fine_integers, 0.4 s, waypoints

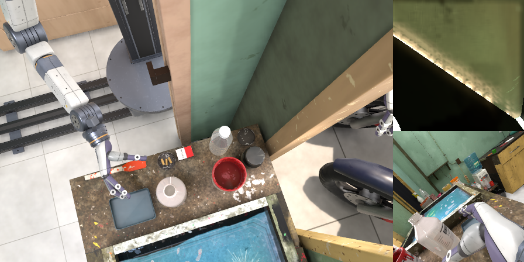R 579 -139 119, 60 74 -30, 78 -62 1, 96, tips 15 -12 123, 21 106 124, 4 106 125, -13 107 122, -28 104 102. L 624 427 409, 0 0 -100, -100 0 0, 96, tips 15 12 123, 21 -106 124, 4 -106 125, -13 -107 122, -28 -104 102. Camera 716 -7 1092, -21 8 -97, 30 95 1
57899,-13927,11922,-19687,-9615,-14591,9600,1494,-1205,12306,2111,10567,12423,395,10635,12532,-1254,10671,12162,-2815,10437,10222,62432,42733,40904,-22210,22211,10,9600,1502,1196,12309,2112,-10565,12424,398,-10619,12530,-1257,-10691,12154,-2817,-10436,10223

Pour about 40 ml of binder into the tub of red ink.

60755,-10355,8568,-19465,-9153,-14934,9600,1492,-1200,12307,2112,10562,12425,393,10631,12533,-1256,10666,12164,-2815,10434,10224,62444,42735,40900,-22214,22216,1,9600,1502,1196,12309,2112,-10565,12424,398,-10619,12530,-1257,-10691,12154,-2817,-10436,10223
